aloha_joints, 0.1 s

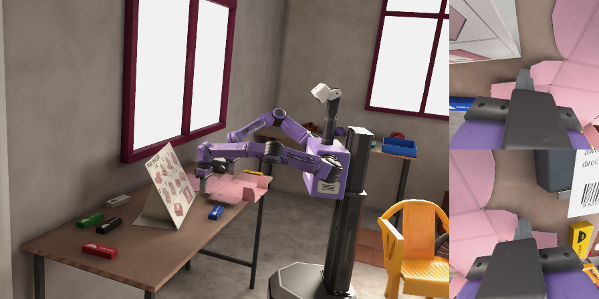R joints 126 28 44 91 -34 -79 84, 542 -169 33, 0 0 -100, -32 -95 0, 0. L joints 108 13 48 45 -22 -94 30, 667 197 33, 0 0 -100, -32 -95 -1, 0. Torso joints 562. Base. Camera 489 2154 731, 4 -97 -23, -99 -7 9
[1.892, 0.233, 0.831, 0.787, -0.385, -1.639, 0.529, 0.00, 2.205, 0.493, 0.773, 1.595, -0.587, -1.382, 1.473, 0.00, 0.562, 0.000, 0.000, 0.000]

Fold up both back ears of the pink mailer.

[1.873, 0.241, 0.826, 0.775, -0.392, -1.623, 0.505, 0.00, 2.204, 0.515, 0.757, 1.620, -0.613, -1.355, 1.464, 0.00, 0.562, 0.000, 0.000, 0.000]
